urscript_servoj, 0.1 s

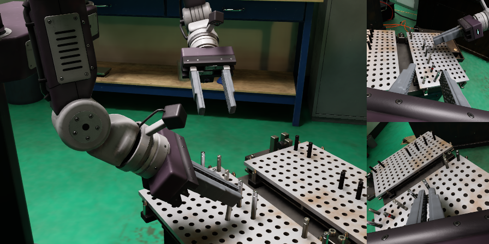R joints 34 67 103 110 50 24, 541 -281 90, 71 39 -59, 37 -91 -17, 7. L joints -7 60 105 107 55 16, 492 -71 151, 28 -82 -50, -95 -33 0, 50. Torso joints 703. Camera 578 -824 455, -18 89 -41, 98 20 0
servoj([0.5850, 1.1683, 1.7944, 1.9223, 0.8723, 0.4132]) # right
rq_move(239) # right
servoj([-0.1234, 1.0509, 1.8377, 1.8755, 0.9519, 0.2789]) # left
rq_move(140) # left
set_torso([0.703])

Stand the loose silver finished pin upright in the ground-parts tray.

servoj([0.5635, 1.1712, 1.8596, 2.0583, 0.8951, 0.2226]) # right
rq_move(255) # right
